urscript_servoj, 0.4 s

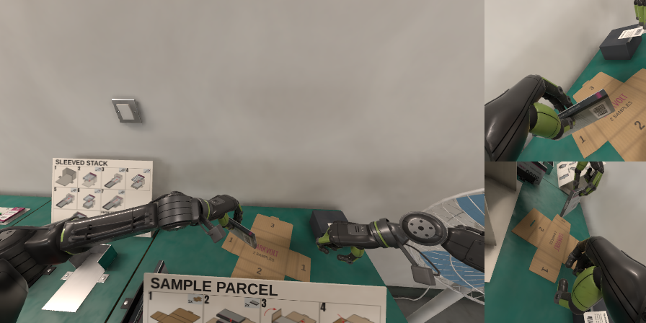R joints 70 82 -80 117 113 -45 -45, 389 -252 111, 6 13 -99, 40 91 14, 11, tips 17 29 107, 18 65 108, 6 44 74, -10 40 66, -22 39 60. L joints 73 45 -77 123 46 -55 50, 461 34 158, 16 -23 -96, -78 57 -26, 8, tips 15 -35 124, 24 -57 125, 6 -57 125, -10 -42 56, -22 -42 51. Torso joints 394. Base. Camera 112 1 587, 86 2 -50, 2 -100 0
servoj([1.2163, 1.4288, -1.4000, 2.0461, 1.9769, -0.7927, -0.7920]) # right
rq_move(227) # right
set_thumb([0.017, 0.029, 0.107]) # right
set_index([0.018, 0.065, 0.108]) # right
set_middle([0.006, 0.044, 0.074]) # right
set_ring([-0.010, 0.040, 0.066]) # right
set_little([-0.022, 0.039, 0.060]) # right
servoj([1.2711, 0.7821, -1.3499, 2.1529, 0.8067, -0.9640, 0.8795]) # left
rq_move(235) # left
set_thumb([0.015, -0.035, 0.124]) # left
set_index([0.024, -0.057, 0.125]) # left
set_middle([0.006, -0.057, 0.125]) # left
set_ring([-0.010, -0.042, 0.056]) # left
set_little([-0.022, -0.042, 0.051]) # left
set_torso([0.394])
set_base([0.000, 0.000, 0.0000])

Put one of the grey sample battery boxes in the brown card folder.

servoj([1.2163, 1.4297, -1.4001, 2.0482, 1.9762, -0.7917, -0.7908]) # right
set_thumb([0.018, 0.029, 0.107]) # right
set_little([-0.021, 0.039, 0.060]) # right
servoj([1.1632, 0.4470, -1.3880, 2.0404, 0.4003, -1.2029, 1.2154]) # left
rq_move(255) # left
set_thumb([0.017, -0.054, 0.117]) # left
set_index([0.022, -0.048, 0.121]) # left
set_middle([0.005, -0.047, 0.121]) # left
set_ring([-0.011, -0.041, 0.057]) # left
